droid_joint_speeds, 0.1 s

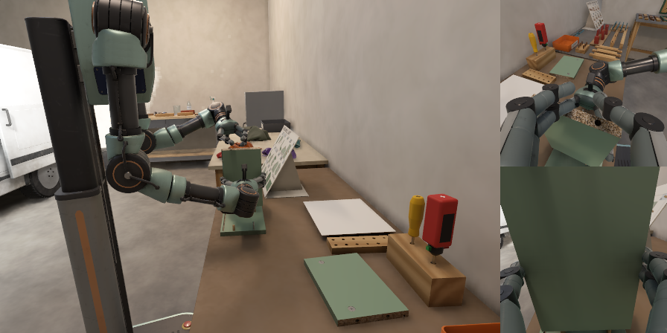R joints -11 -2 81 93 -74 -20, 397 1 150, 29 96 -1, 96 -29 0, 126, tips 0 -78 144, 12 70 145, -12 70 146. L joints -7 -4 118 65 -97 20, 380 8 287, 5 -93 -37, -100 -5 -1, 21, tips 0 20 145, 12 -18 147, -12 -18 147. Torso joints 818. Base. Camera 107 -963 458, 30 92 -25, 95 -32 -4

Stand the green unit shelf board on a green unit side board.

[0.01, 0.00, -0.05, 0.01, 0.00, -0.04, 0.08, 0.000, 0.000, 0.000, 0.000, 0.000, 0.000, 0.000, 0.000, 0.000, 0.00, 0.00, 0.00, 0.00, 0.00, 0.00, 0.83, 0.000, 0.000, 0.000, 0.000, 0.000, 0.000, 0.000, 0.000, 0.000, 0.000, 0.000, 0.000, 0.00]
